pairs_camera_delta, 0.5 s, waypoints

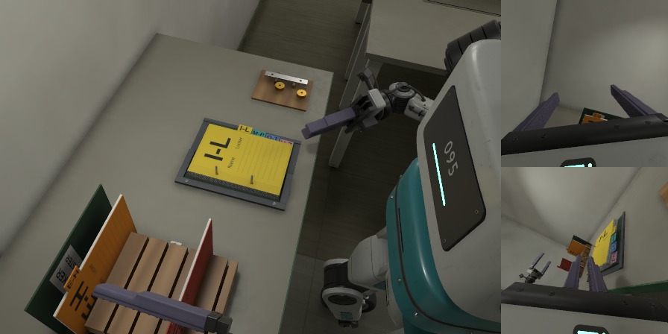R 135 -83 874, -89 34 -30, -19 31 93, 16. L -164 195 387, -96 -25 16, 28 -95 16, 128. Base. Camera 735, 6 -58 -81

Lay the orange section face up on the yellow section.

R: position x=-61 y=-13 z=-63 rotation rx=+22.2 ry=-20.2 rz=-7.0 | L: position x=+0 y=+0 z=+0 rotation rx=-0.1 ry=+0.2 rz=+0.4 | base forward=+0 left=+0 turn_left=+0.0
